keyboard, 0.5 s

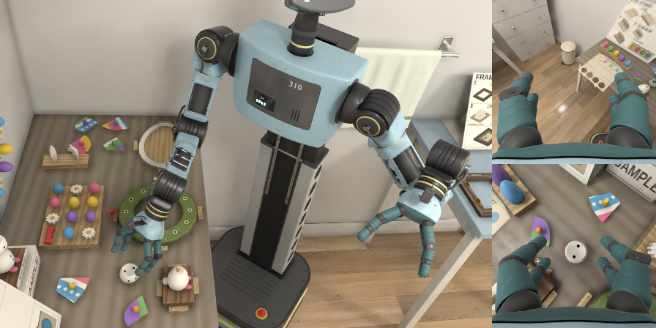R -170 1019 686, -39 81 -44, -75 0 66, 76, tips 19 -46 131, 19 46 131, -19 46 131, -19 -46 131. L 381 709 534, -47 57 -67, -82 -1 57, 112, tips 19 66 131, 19 -66 131, -19 -66 131, -19 66 131. Base. Camera 1110, 8 69 72, 99 -12 0

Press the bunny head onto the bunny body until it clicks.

R> a2 f8 s2 e1
